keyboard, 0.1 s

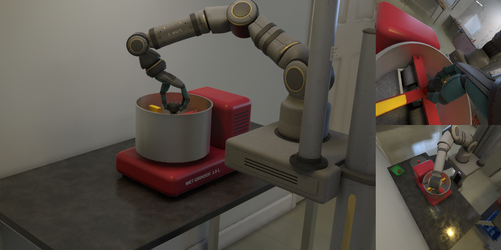R -25 499 1599, 1 100 0, 100 -1 -9, 32, tips 14 17 104, 21 61 106, 5 62 105. Base. Camera 731, 1 33 94, 100 -4 0

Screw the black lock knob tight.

> e12 x15
